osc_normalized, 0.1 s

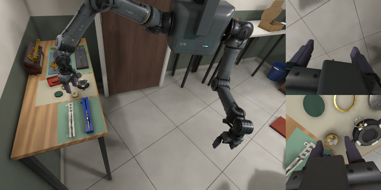R 254 -719 907, 0 0 -100, -97 23 0, 54. L 510 207 770, 0 0 -100, 0 -100 0, 94. Camera 926 -332 1566, -70 5 -71, -1 100 9

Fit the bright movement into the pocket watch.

[0.007, 0.010, 0.001, 0.008, -0.003, 0.017, -0.15, 0.000, 0.000, 0.000, 0.000, 0.000, 0.000, -1.00]
